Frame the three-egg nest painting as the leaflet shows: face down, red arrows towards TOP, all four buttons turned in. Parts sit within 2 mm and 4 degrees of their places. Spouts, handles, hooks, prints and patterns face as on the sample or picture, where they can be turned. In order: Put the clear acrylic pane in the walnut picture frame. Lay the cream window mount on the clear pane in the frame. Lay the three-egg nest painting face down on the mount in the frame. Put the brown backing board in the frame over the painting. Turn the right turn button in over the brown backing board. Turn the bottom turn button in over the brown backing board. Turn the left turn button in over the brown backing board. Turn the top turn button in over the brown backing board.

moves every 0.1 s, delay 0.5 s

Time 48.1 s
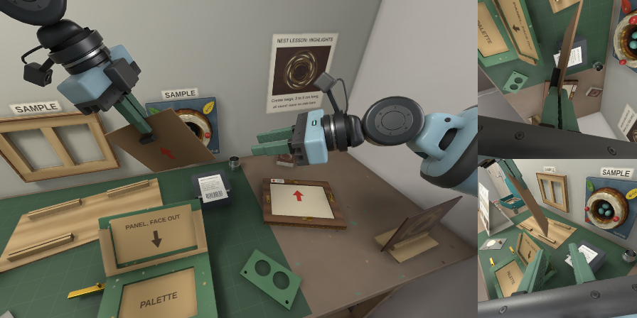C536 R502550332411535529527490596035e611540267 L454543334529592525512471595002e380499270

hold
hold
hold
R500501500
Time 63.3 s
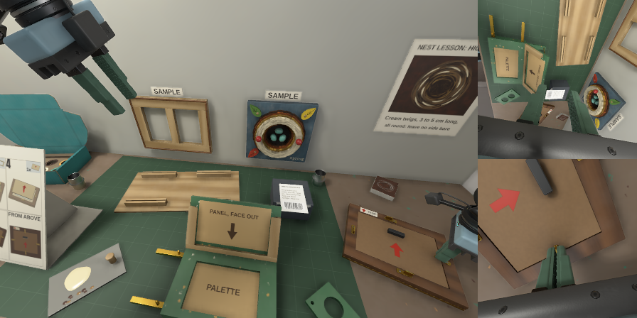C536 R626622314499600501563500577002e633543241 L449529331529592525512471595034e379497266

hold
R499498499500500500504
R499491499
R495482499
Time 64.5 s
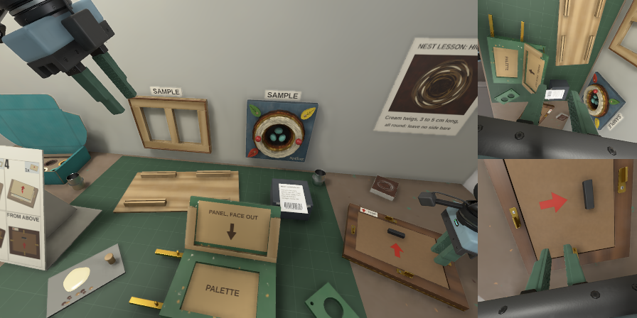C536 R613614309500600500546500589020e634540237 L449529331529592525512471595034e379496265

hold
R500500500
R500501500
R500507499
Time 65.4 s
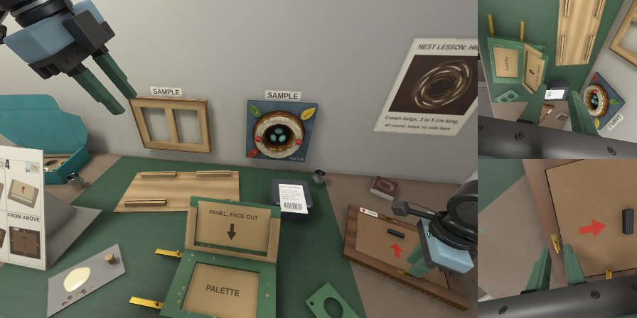C536 R598616304499600501547500588020e633539238 L449529331529592525512471595034e379497265

hold
R500502500
R500508500
R501515500500497500500
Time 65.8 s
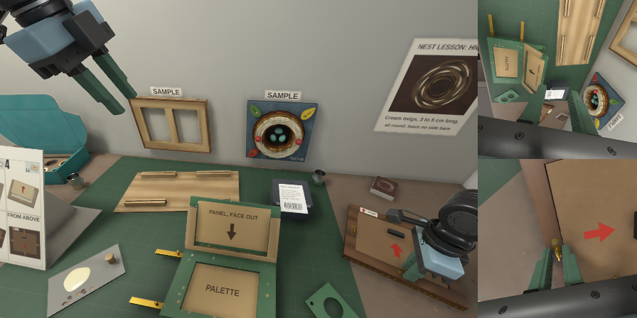C536 R598623303499600500547501588009e633542239 L449529331529592525512471595034e379496265

R501516501500486500500e499503503
R502516502500473500500e498503505
R502516504499461500500e498504505
R502515505499452500500e497507507
R501515506500447500500e497506506
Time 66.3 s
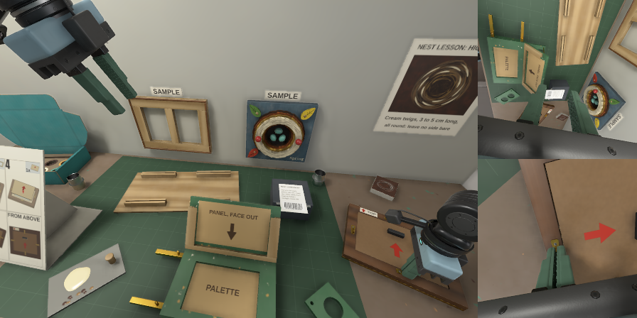C536 R598623304499600500547501588002e633542240 L449529331529592525512471595034e379496266

R500515506500445500500e497505506
R498515506500446500500e496505508
R498515505500449500500e496505508
R498515504500455500500
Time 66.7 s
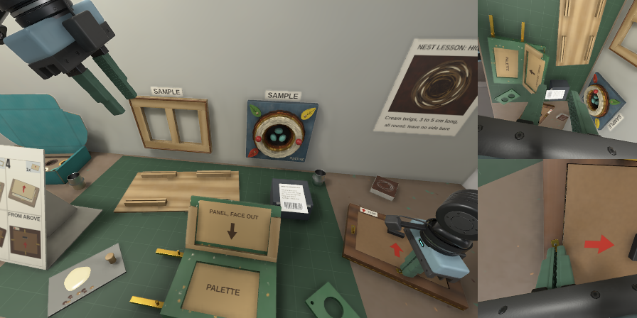C536 R598623305499600500514500599002e633541241 L449529331529592525512471595034e379497266

R498514503500465500500
R499507502
R501501501500497501514
R501499501
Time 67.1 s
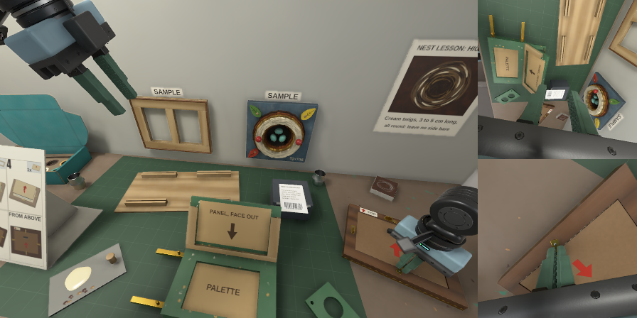C536 R598623308500600500441500581002e632542244 L449529331529592525512471595034e379497266

hold
hold
R499498500500500500504
R499491501499503500500
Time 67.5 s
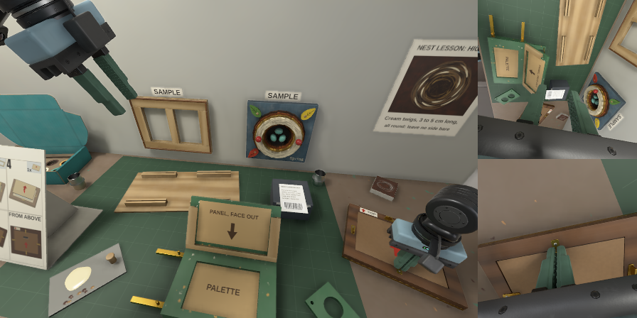C536 R597623308500600501411499546002e631542244 L449529331529592525512471595034e379497266

R498483504499509500500
R494483509500524500500e495491508
R490488513500539500500e492492513
R488492516500547500500e489493517
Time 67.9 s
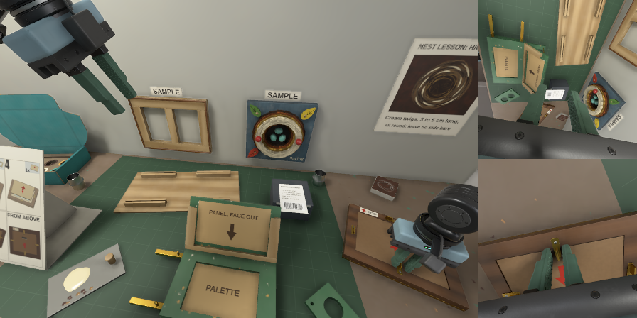C536 R597623308499600501411499545016e631542243 L449529331529592525512471595034e379496265

R488495518500549500500
R488498518500550500500
R489500516499550500500e488500517
R489500516500551501500e487497517
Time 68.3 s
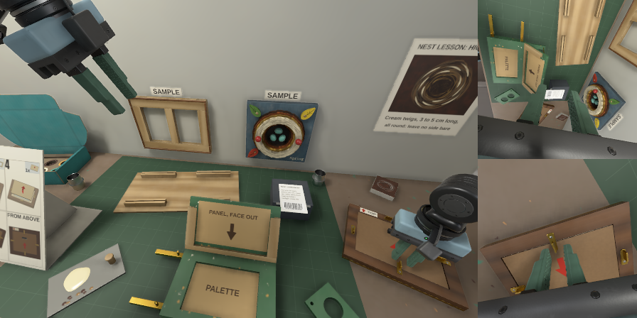C536 R596618309499600500416499555020e630539244 L449529331529592525512471595034e379497265

R489500516500551501500e487497516
R489500516500550500500e487498515
R490502514499550500500e487500515
R491502515500551500500e487499514
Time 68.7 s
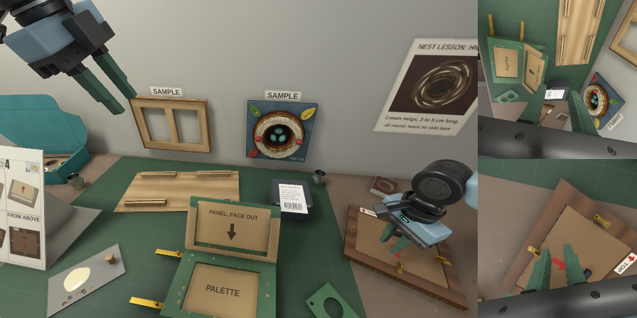C536 R590615317499600500479500598020e625538251 L449529331529592525512471595034e379496265

R492502514500551500500e488499512
R492502513500551500500e488500512
R492503511500550500500e489499510
R493504509500548500500e491498507
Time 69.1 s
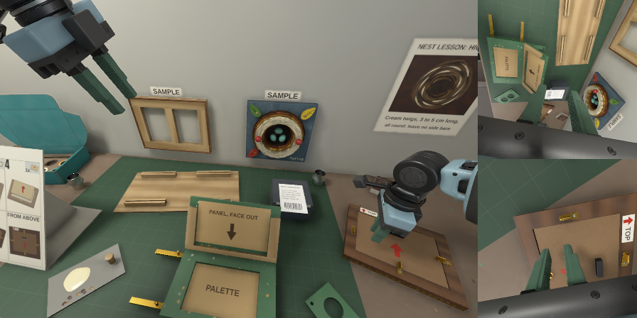C536 R586614324499600500551501586020e620537258 L449529331529592525512471595034e379496265

R496503508500545500500e493499505
R498503505500537501500e495501505
R499502502500526501500e498500502
R499501500500513500500
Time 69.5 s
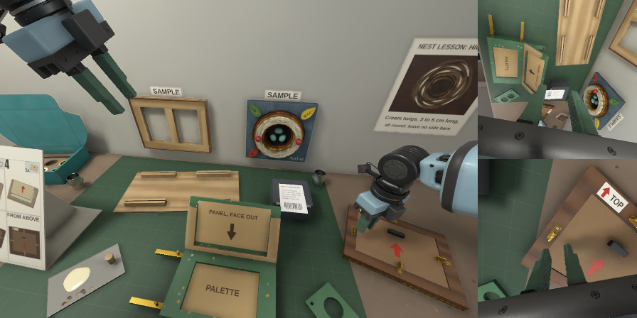C536 R582615330499600500596501527020e614536264 L449529331529592525512471595034e379496265

hold
R500500500
hold
hold
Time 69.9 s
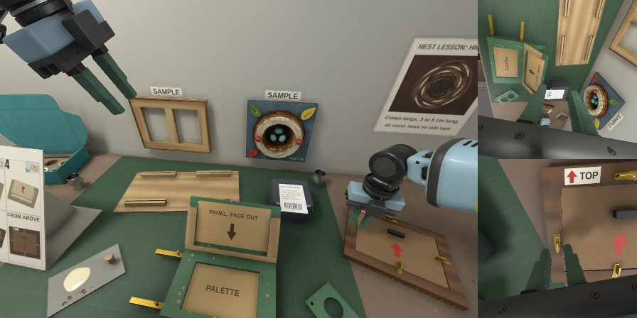C536 R580617333498600500593502463020e611536267 L449529331529592525512471595034e379496265

hold
R500506500
R501512499499501499500
R501515499
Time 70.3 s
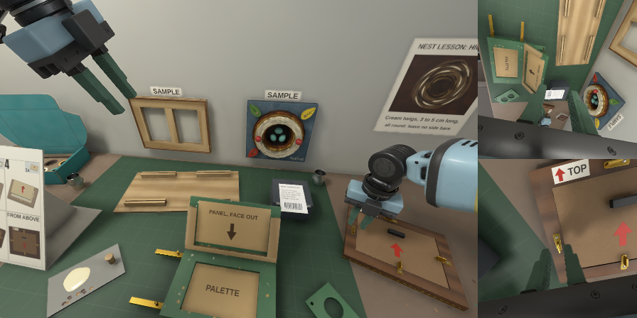C536 R580617333498600500588502453020e611536267 L449529331529592525512471595034e379496265

R501513500500500499480
R500508500500500500500
hold
hold
R500501500
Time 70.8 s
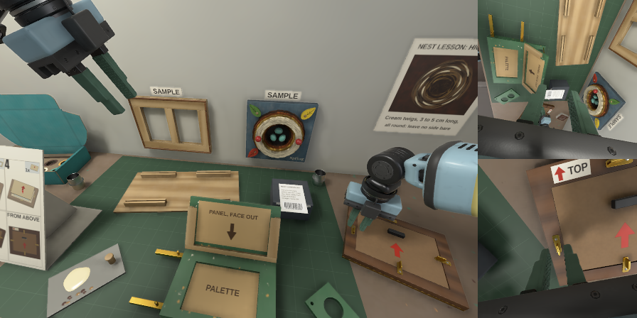C536 R580618333499600500588501453020e610537267 L449529331529592525512471595034e379496265

R500507500
R501514500500498500500
R502516499500487500500
R504516499500473500500e501507500
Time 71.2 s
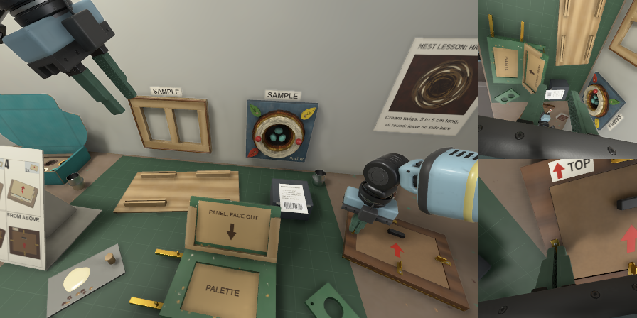C536 R580623333499600500588500452002e610539268 L449529331529592525512471595034e379496265

R505516499499460500500e502507498
R506516499499452500500e502509499
R507516500500447500500e503511499
R507516501500445500500e502511499
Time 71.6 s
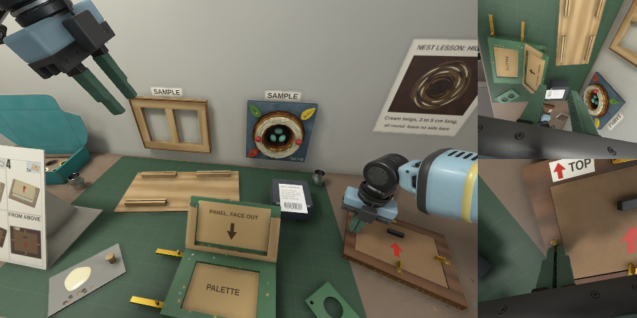C536 R580623334499600500588501453002e610540269 L449529331529592525512471595034e379497266

R507516502500446500500e501512500
R506516503499449500500e499510501
R505516503499455500500
R504514503500465500500
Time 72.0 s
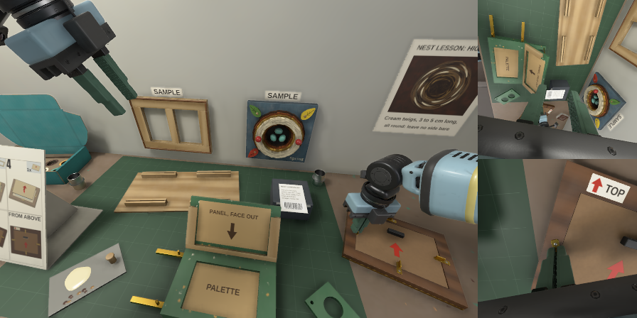C536 R582623334499600500599501513002e611541268 L449529331529592525512471595034e379497266

R502508501
R502501500500497500514
R501500500
R501499500500500500500
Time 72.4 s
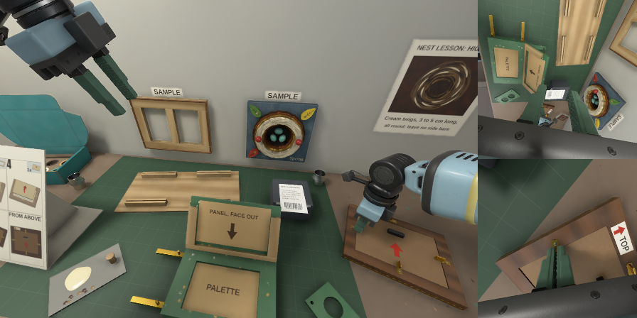C536 R584623335499600500563501577002e612542268 L449529331529592525512471595034e379497266

hold
R500498500500500500504
R501491501
R506483502
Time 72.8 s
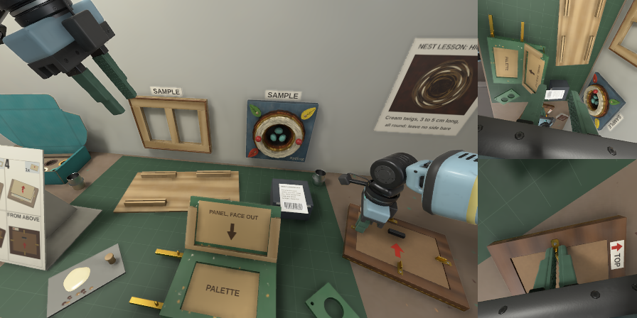C536 R585623334499600500547501588014e612543266 L449529330529593525512471595034e379496265

R523481506
R540485512e502497498
R550493515500501500500e499503502
R550500515e496509505
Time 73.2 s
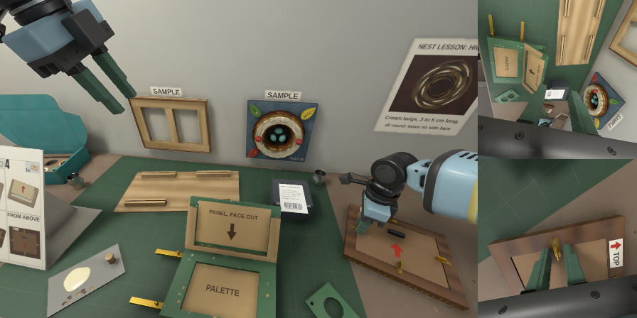C536 R585622335499600500546501589020e612543267 L449529331529592525512471595034e379496265

R540506511499501500500e493513506
R526507508e491510507
R513505504
hold
